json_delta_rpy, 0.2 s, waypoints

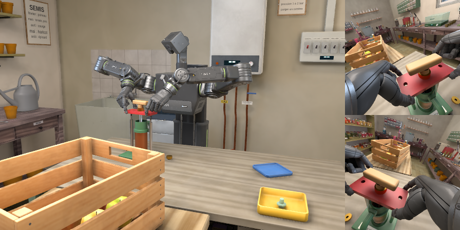R 558 -23 1055, 5 43 -90, 99 -12 -1, 32, tips 12 11 105, 13 74 107, 5 38 52, -9 36 47, -18 35 43. L 571 89 1055, -6 -43 -90, -99 12 0, 35, tips 13 -6 105, 13 -69 105, 5 -38 53, -8 -35 47, -18 -35 43. Base. Camera 1689 730 1302, -88 -43 -20, -43 90 1

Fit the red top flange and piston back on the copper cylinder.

{"right": {"position": {"x": -0.2, "y": 0.1, "z": -5.6}, "rotation": {"roll": 0.0, "pitch": -0.1, "yaw": -0.2}, "grip": 0.22, "thumb": {"thumb_x": 4.1, "thumb_y": 29.2, "thumb_z": -7.1}, "index": {"index_x": 1.7, "index_y": -26.7, "index_z": -2.4}, "middle": {"middle_x": 0.0, "middle_y": -0.5, "middle_z": 0.7}, "ring": {"ring_x": -0.1, "ring_y": 0.3, "ring_z": -0.2}, "little": {"little_x": 0.5, "little_y": -0.8, "little_z": 0.5}}, "left": {"position": {"x": -1.0, "y": 0.7, "z": -5.7}, "rotation": {"roll": 0.0, "pitch": 0.0, "yaw": -0.1}, "grip": 0.24, "thumb": {"thumb_x": 1.7, "thumb_y": -32.2, "thumb_z": -6.1}, "index": {"index_x": 3.4, "index_y": 33.1, "index_z": -9.1}, "middle": {"middle_x": 0.0, "middle_y": 0.0, "middle_z": -0.1}, "ring": {"ring_x": -0.1, "ring_y": -0.1, "ring_z": -0.2}, "little": {"little_x": 0.3, "little_y": 0.0, "little_z": 0.0}}}
